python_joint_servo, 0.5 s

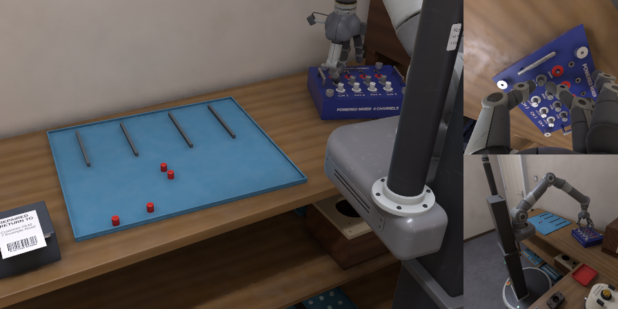R joints -5 49 -29 86 12 58 0, 677 -159 911, 3 -3 -100, 67 -74 4, 17, tips 0 -22 175, 30 103 172, 0 19 178, -30 104 171. Torso joints 788. Base. Camera -567 600 1549, 79 -28 -55, -33 -94 0
arm.servo_j([-0.096, 0.860, -0.508, 1.494, 0.203, 1.017, 0.006])
arm.gripper.move(0.017)
arm.move_thumb(0.000, -0.022, 0.175)
arm.move_index(0.030, 0.103, 0.172)
arm.move_middle(0.000, 0.019, 0.178)
arm.move_ring(-0.030, 0.104, 0.171)
torso.move(0.788)
base.move(0.000, 0.000, 0.000)

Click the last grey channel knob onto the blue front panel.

arm.servo_j([-0.097, 0.857, -0.510, 1.491, 0.196, 1.027, 0.005])
arm.gripper.move(0.010)
arm.move_thumb(0.000, -0.017, 0.176)
arm.move_index(0.030, 0.124, 0.157)
arm.move_middle(0.000, 0.015, 0.178)
arm.move_ring(-0.030, 0.125, 0.157)
